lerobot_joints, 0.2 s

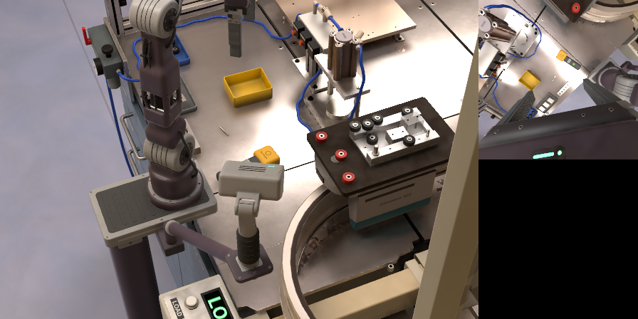R joints -40 -2 -1 86 2 95 75, 335 132 376, -1 5 -100, -58 -81 -3, 110. Camera -138 -1146 1457, 22 64 -74, 93 -37 -4
{"j1.pos": -39.6, "j2.pos": -2.3, "j3.pos": -1.1, "j4.pos": 85.7, "j5.pos": 2.3, "j6.pos": 95.4, "j7.pos": 74.5, "grip.pos": 100}

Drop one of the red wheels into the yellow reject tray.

{"j1.pos": -38.6, "j2.pos": -2.9, "j3.pos": -2.2, "j4.pos": 87.3, "j5.pos": 1.3, "j6.pos": 94.2, "j7.pos": 70.8, "grip.pos": 64}
